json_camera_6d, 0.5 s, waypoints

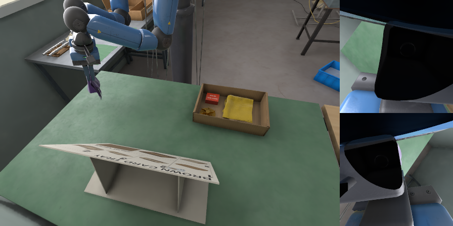R -377 -216 726, -12 78 62, -90 18 -39, 3. L -339 -154 674, -18 65 74, 90 -19 38, 6. Base. Camera 578, -9 -64 -76
{"right": {"position": [-0.377, -0.216, 0.726], "rotation": [0.414, 0.606, -0.680, -0.903, 0.177, -0.392], "gripper": 0.003}, "left": {"position": [-0.339, -0.154, 0.674], "rotation": [-0.387, -0.738, 0.553, 0.904, -0.185, 0.385], "gripper": 0.006}, "base": [0.000, 0.000, 0.000]}

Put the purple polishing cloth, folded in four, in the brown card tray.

{"right": {"position": [-0.386, -0.197, 0.687], "rotation": [0.638, 0.485, -0.598, -0.766, 0.320, -0.557], "gripper": 0.001}, "left": {"position": [-0.329, -0.146, 0.642], "rotation": [-0.616, -0.625, 0.480, 0.764, -0.326, 0.556], "gripper": 0.008}, "base": [0.000, 0.000, 0.000]}
